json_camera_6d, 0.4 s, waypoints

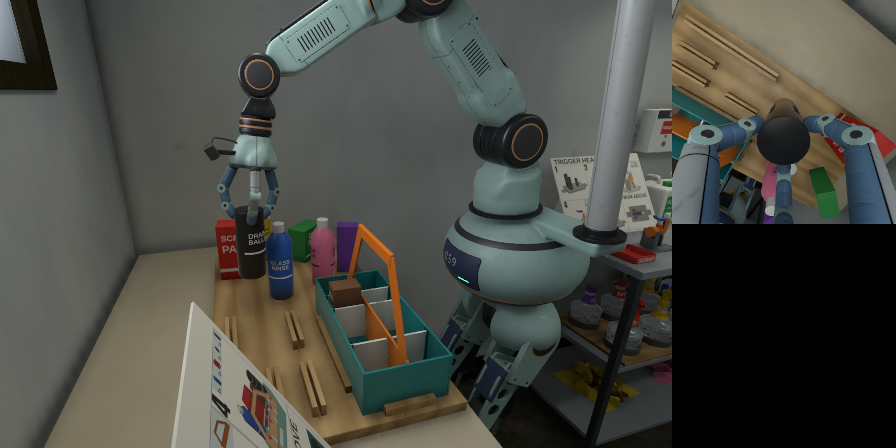R -168 -20 727, -11 97 21, -32 -23 92, 50, tips 0 -33 146, 28 17 146, -29 16 146. Base. Camera 455, 0 -94 -33
{"arm": {"position": [-0.168, -0.020, 0.727], "rotation": [-0.940, -0.038, -0.339, -0.322, -0.235, 0.917], "gripper": 0.050, "thumb": [0.000, -0.033, 0.146], "index": [0.028, 0.017, 0.146], "middle": [-0.029, 0.016, 0.146]}, "base": [0.000, 0.000, 0.000]}

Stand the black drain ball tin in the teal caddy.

{"arm": {"position": [-0.050, -0.026, 0.703], "rotation": [-0.948, -0.043, -0.315, -0.297, -0.231, 0.927], "gripper": 0.035, "thumb": [0.000, -0.015, 0.140], "index": [0.005, 0.003, 0.135], "middle": [-0.005, 0.003, 0.136]}, "base": [0.000, 0.000, 0.000]}
